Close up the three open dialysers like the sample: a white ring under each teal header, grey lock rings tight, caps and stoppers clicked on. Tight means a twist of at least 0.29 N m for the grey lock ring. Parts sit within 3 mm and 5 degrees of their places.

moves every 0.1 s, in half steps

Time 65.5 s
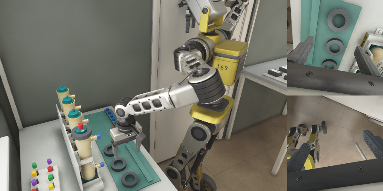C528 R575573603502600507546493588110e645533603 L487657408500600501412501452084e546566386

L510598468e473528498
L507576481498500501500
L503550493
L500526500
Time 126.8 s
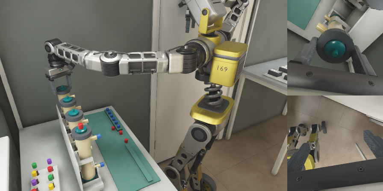C528 R575573603502600507546493588110e645533602 L405621480500600500428501430068e470575451

L500500500498616501500
L500500500498616501500
L500500500500618500500
L499500498500618500500
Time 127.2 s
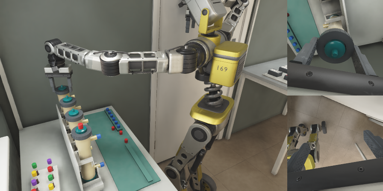C528 R575573603502600507546493588110e645533602 L405621480500600500400500508068e470574451

L499500498500618500500
L499500498500616500500
L500500500500616500500
L500500500500616500500
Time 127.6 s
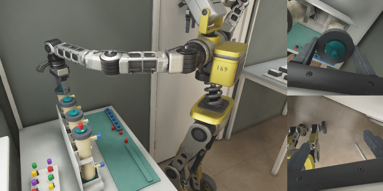C528 R575573603502600507546493588110e645533602 L405621480500600500441500581068e470574451

L500500500500614500500
L500500500500598500500
L502500499500576500500
L502500499500544500500
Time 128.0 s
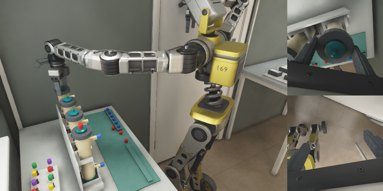C528 R575573603502600507546493588110e645533602 L405622480500600500502500600068e470574451

L500500500500516500512
hold
hold
hold
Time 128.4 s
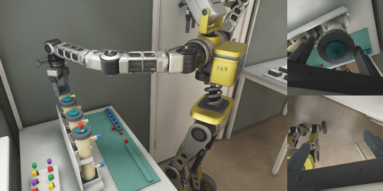C528 R575573603502600507546493588110e645533602 L405622480500600500515500599080e470574451

L500500500500496500500
L500500500500472500500
L500500500500442500500
L500500500500414500500
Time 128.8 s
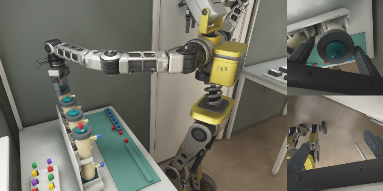C528 R575573603502600507546493588110e645533602 L405622480500600500501500600080e470574451

L500500500500394500500
L502500499500386500500
L502500499500384500500
L500500500500382500500
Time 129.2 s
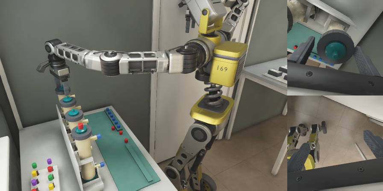C528 R575573603502600507546493588110e645533602 L405622480500600500431500573080e470574450

L500500500500382500500
L500500500500384500500
L500500500500384500500
L500500500500384500500
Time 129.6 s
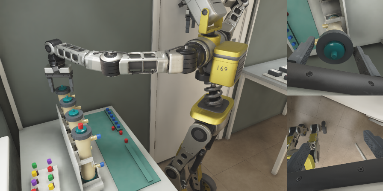C528 R575573603502600507546493588110e645533602 L405622480500600500400500496080e470574451

L500500500500382500500
L500500500500382500500
L500500500502384499500
L500500500502384499500
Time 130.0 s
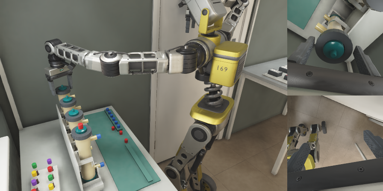C528 R575573603502600507546493588110e645533602 L405622480500600500447500415080e470575451

L500500500500384500500
L500500500500384500500
L500500500500382500500
L500500500499382498500
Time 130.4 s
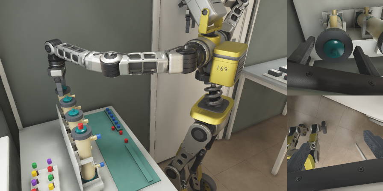C528 R575573603502600507546493588110e645533602 L405622480500600500529500404080e470575451

L500500500499384498500
L498500501500384500500
L500500500500384500500
L500500500500384500500
